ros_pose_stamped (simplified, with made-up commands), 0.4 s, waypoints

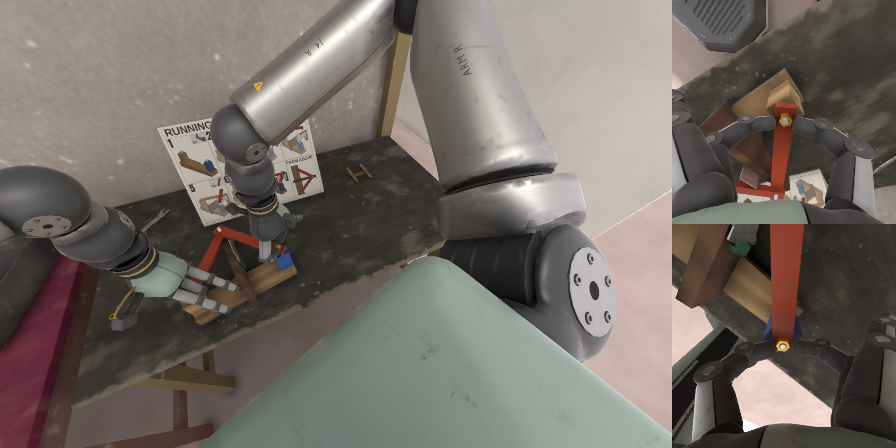R 432 -127 114, 0 0 -100, 62 -78 0, 17, tips 0 -19 129, 23 98 133, 0 17 130, -23 98 133. L 457 91 105, 1 0 -100, 71 70 0, 17, tips 0 19 128, 23 -102 129, 0 -17 130, -23 -103 129. Base. Camera 113 -48 586, 48 -39 -79, -63 -78 0
right_pose: {position: {x: 0.4321, y: -0.1266, z: 0.1145}, orientation: {x: 0.944, y: 0.329, z: -0.001, w: 0.001}}
right_gripper: {position: 0.0175}
right_thumb: {thumb_x: 0.0000, thumb_y: -0.0185, thumb_z: 0.1285}
right_index: {index_x: 0.0230, index_y: 0.0980, index_z: 0.1332}
right_middle: {middle_x: 0.0000, middle_y: 0.0166, middle_z: 0.1303}
right_ring: {ring_x: -0.0230, ring_y: 0.0978, ring_z: 0.1333}
left_pose: {position: {x: 0.4570, y: 0.0909, z: 0.1047}, orientation: {x: 0.385, y: 0.923, z: 0.001, w: 0.003}}
left_gripper: {position: 0.0173}
left_thumb: {thumb_x: 0.0000, thumb_y: 0.0185, thumb_z: 0.1284}
left_index: {index_x: 0.0230, index_y: -0.1024, index_z: 0.1293}
left_middle: {middle_x: 0.0000, middle_y: -0.0165, middle_z: 0.1302}
left_ring: {ring_x: -0.0230, ring_y: -0.1026, ring_z: 0.1290}
base: {forward: 0.0000, left: 0.0000, turn_left: 0.000}

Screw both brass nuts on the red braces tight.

right_pose: {position: {x: 0.4319, y: -0.1269, z: 0.1147}, orientation: {x: 0.916, y: 0.402, z: -0.001, w: 0.001}}
right_gripper: {position: 0.0085}
right_thumb: {thumb_x: 0.0000, thumb_y: -0.0135, thumb_z: 0.1285}
right_index: {index_x: 0.0230, index_y: 0.1022, index_z: 0.1290}
right_middle: {middle_x: 0.0000, middle_y: 0.0116, middle_z: 0.1303}
right_ring: {ring_x: -0.0230, ring_y: 0.1028, ring_z: 0.1293}
left_pose: {position: {x: 0.4570, y: 0.0914, z: 0.1030}, orientation: {x: 0.409, y: 0.913, z: 0.000, w: 0.002}}
left_gripper: {position: 0.0089}
left_thumb: {thumb_x: 0.0000, thumb_y: 0.0135, thumb_z: 0.1285}
left_middle: {middle_x: 0.0000, middle_y: -0.0125, middle_z: 0.1312}
left_ring: {ring_x: -0.0230, ring_y: -0.1031, ring_z: 0.1294}
